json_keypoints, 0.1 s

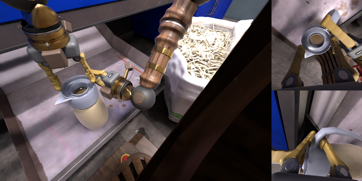R 450 -152 491, 97 23 -7, -5 -8 -100, 6. L 419 -92 529, 7 0 -100, -41 -91 -2, 78. Camera 137 -55 754, 44 -46 -77, -71 -70 1
{"right": {"points": [333.2, -179.9, 499.9, 450.2, -150.7, 504.5, 448.8, -152.9, 478.3]}, "left": {"points": [410.6, -91.9, 648.5, 399.0, -137.1, 527.6, 438.9, -47.7, 530.0]}}

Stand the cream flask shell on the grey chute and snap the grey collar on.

{"right": {"points": [337.3, -183.7, 499.5, 452.5, -148.8, 501.6, 451.6, -150.6, 481.3]}, "left": {"points": [410.6, -91.8, 648.5, 399.1, -137.1, 527.6, 439.0, -47.6, 530.0]}}
